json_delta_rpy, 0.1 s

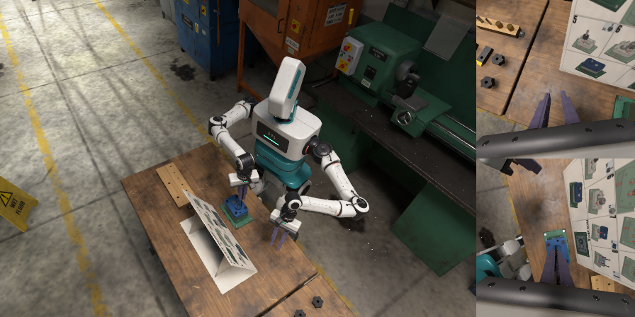R 448 88 1079, -1 -1 -100, 85 -53 0, 5. L 489 342 1001, 34 8 -94, 22 -98 0, 26. Base. Camera 1111 630 2310, -50 -44 -75, -69 72 4

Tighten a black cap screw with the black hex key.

{"right": {"position": {"x": 5.9, "y": -1.3, "z": -7.7}, "rotation": {"roll": 0.2, "pitch": 0.1, "yaw": -1.3}, "grip": 0.00}}
